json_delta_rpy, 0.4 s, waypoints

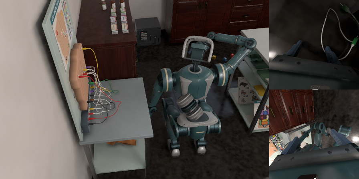R 323 -87 807, -5 60 -80, 17 -79 -59, 110. L 26 484 17, -15 48 -87, 95 31 0, 80. Base. Camera -1371 530 2028, 73 -4 -68, -9 -100 -4

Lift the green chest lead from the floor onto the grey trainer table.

{"right": {"position": {"x": 0.2, "y": 0.2, "z": 0.0}}, "left": {"position": {"x": -13.3, "y": -7.0, "z": -1.1}, "rotation": {"roll": -0.4, "pitch": 0.7, "yaw": 7.3}, "grip": 0.50}, "base": {"forward": -0.1, "left": -0.3, "turn_left": 0.0}}
